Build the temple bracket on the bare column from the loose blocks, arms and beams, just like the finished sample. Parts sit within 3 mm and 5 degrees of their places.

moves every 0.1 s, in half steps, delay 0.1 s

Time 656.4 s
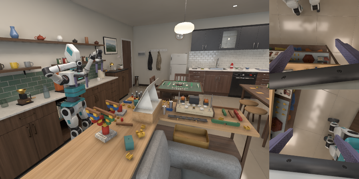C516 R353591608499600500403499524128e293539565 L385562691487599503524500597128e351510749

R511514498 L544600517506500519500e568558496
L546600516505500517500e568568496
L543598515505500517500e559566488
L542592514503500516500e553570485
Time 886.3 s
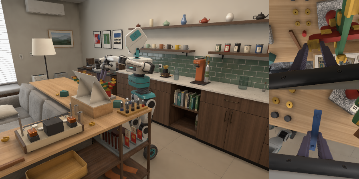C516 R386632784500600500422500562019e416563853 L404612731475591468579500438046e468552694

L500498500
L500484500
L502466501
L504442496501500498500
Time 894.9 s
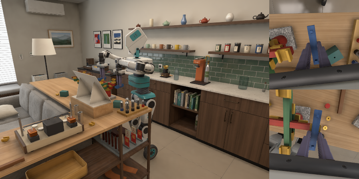C516 R407608735500600500422500563032e408544810 L459620691500600501578500438019e512559637

R500498500 L500496500
R500488500 L500482500
R500472500 L496464503
R500450500499500502500 L488442507
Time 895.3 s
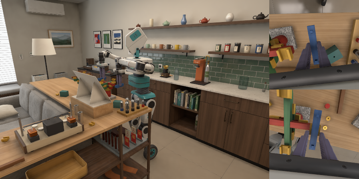C516 R407607735500600500422500563032e409544810 L459617691500600501578500438019e512558637

R498430504496500503500 L479428514498500499500
R488420525493500505500 L462424528
R476420548488500510500 L446430540
R464438569485500513500 L440454544
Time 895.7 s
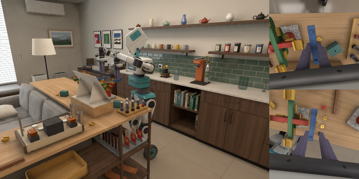C516 R404589740495600494422500563032e412538817 L450600696501600500578500438019e502549645

R456458583482500513500 L445482540e452478543
R453478591481500515500 L463512524
R454488593481498515500 L486530511
R457494592484498514500 L496526503
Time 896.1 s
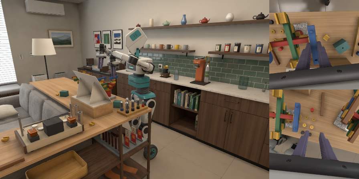C516 R394582760484596479421500562032e416545843 L442601702501600500578499438019e495548651

R456496588485500513500 L501512498
R462498577488500510500 L501504498
R469500563492500507500 L500502500
R478500545496502504500
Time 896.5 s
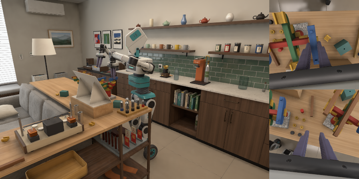C516 R386582777476592469421500562032e423556860 L442602702500600500578500438019e495549651

R486500529498502504500
R493500514499500502500
hold
R500500500
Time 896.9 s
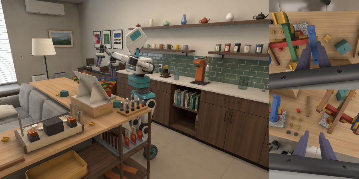C516 R384582781475591468422500562032e425558863 L442602702500600500578500438019e495549651

hold
L500500500
L500508500
L499516502
L498518499
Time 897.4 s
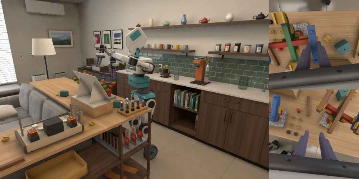C516 R384582781475591468422500562032e425558863 L442604702500600500578500438019e495549650

L498514499
L500512500
L502512501
L500510500
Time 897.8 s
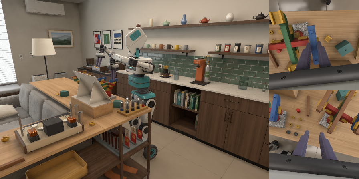C516 R384582781475591468422500562032e425558863 L442607702500600500578500438019e494551650

L500510500
hold
hold
hold
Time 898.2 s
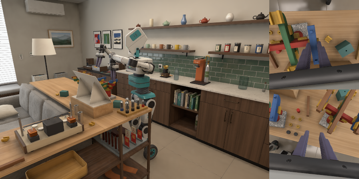C516 R384582781475591468422500562032e425558863 L442608702500600500578500438019e494552650

hold
L500500500500500500513
hold
hold
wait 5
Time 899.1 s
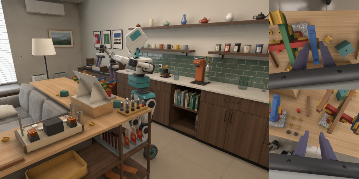C516 R384582781475591468422500562032e425558863 L442608702500600500578500438032e495552650

L500494500
L500482500
L500462500
L503442499
L518438487
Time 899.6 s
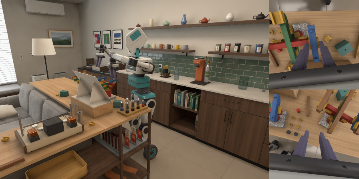C516 R384582781475591468422500562032e425558863 L442602702500600500578500438032e495548651

L545446469e550464480
Re504494502 L563474453e573470465
L567514451e573500456
L553544461
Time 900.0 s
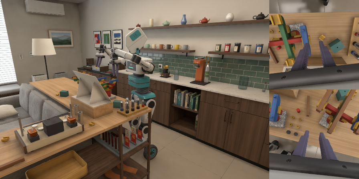C516 R384582781475591468422500562032e425557863 L453594695500600500578500438032e509544644

L530558479
L512554493
L504540497
L501524498
